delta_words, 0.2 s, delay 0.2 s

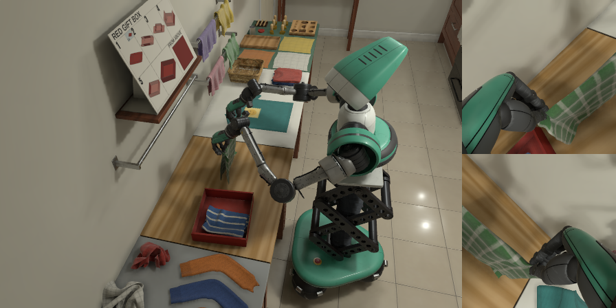R -43 1093 1409, 1 100 1, -100 1 9, 0, tips 16 40 125, 22 53 127, 5 52 126, -13 47 122, -27 49 109. L -100 1092 1202, 0 100 0, 91 -1 -42, 0, tips 14 -43 124, 22 -50 126, 3 -51 126, -13 -47 122, -28 -49 110. Base. Camera 1303, -4 68 73, 100 6 0

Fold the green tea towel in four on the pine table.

R right 27 down 28 near 7 tipaway 1 tipleft 3t506546472i497472486m500485492l500500500 L right 26 down 27 near 8 tipaway 1 tipleft 3 open 1t508459474i497525487m502514492r500500500l500500500 B500500500
